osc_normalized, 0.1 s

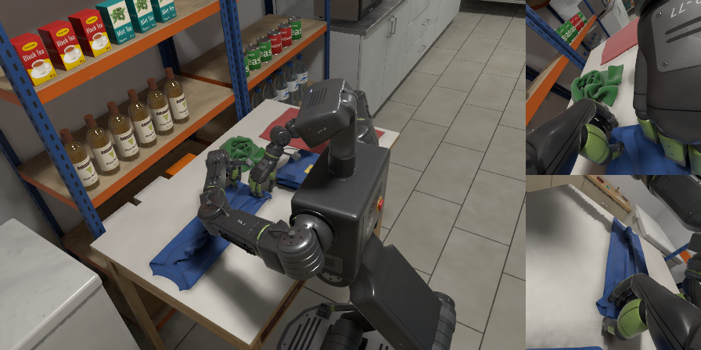R 379 -207 837, 0 0 -100, 38 93 0, 25, tips 15 26 124, 21 66 125, 4 67 125, -12 68 122, -28 70 109. L 515 -220 837, 1 0 -100, -32 95 -1, 26, tips 15 -26 124, 21 -68 125, 4 -68 126, -13 -68 122, -27 -70 109. Base. Camera -228 754 1872, 41 -65 -64, -88 -46 -10

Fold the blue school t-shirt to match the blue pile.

[0.002, 0.008, 0.001, 0.000, 0.000, 0.000, 0.65, 0.000, 0.000, 0.000, 0.000, 0.000, 0.000, 0.000, 0.000, 0.000, 0.000, 0.000, 0.000, 0.000, 0.000, 0.000, -0.005, 0.009, -0.004, 0.000, 0.000, 0.000, 0.63, 0.000, 0.000, 0.000, 0.000, 0.000, 0.000, 0.000, 0.000, 0.000, 0.000, 0.000, 0.000, 0.000, 0.000, 0.000, 0.000, 0.000, 0.000]
